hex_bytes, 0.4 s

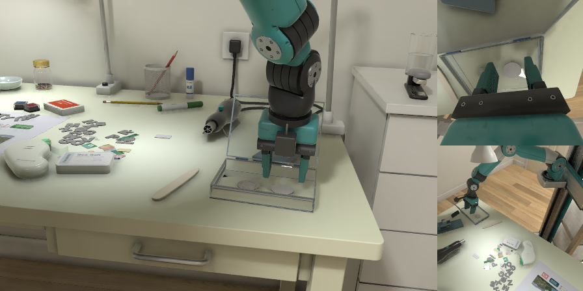R 127 299 687, 5 98 21, 97 0 -24, 51. Camera 1076, 1 35 94, 100 -3 0

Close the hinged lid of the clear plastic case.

A367374437FC87C7FF630
